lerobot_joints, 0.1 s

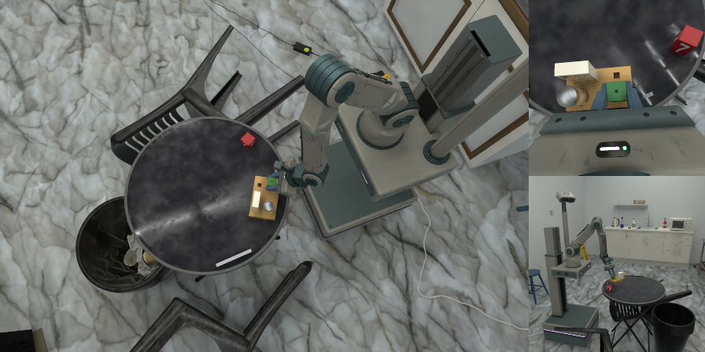R joints 4 39 24 140 58 -47 162, 475 31 774, 53 -30 -80, -49 -87 0, 29. Torso joints 463. Base. Camera 647 394 2058, -12 -29 -95, -93 36 1
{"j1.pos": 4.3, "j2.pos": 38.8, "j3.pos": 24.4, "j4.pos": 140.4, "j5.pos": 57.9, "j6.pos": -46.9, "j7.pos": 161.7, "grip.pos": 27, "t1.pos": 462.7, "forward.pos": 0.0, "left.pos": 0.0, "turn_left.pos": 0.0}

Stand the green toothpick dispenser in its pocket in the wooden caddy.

{"j1.pos": 4.2, "j2.pos": 40.0, "j3.pos": 24.2, "j4.pos": 140.2, "j5.pos": 57.0, "j6.pos": -47.6, "j7.pos": 162.6, "grip.pos": 18, "t1.pos": 462.7, "forward.pos": 0.2, "left.pos": 0.0, "turn_left.pos": 0.0}
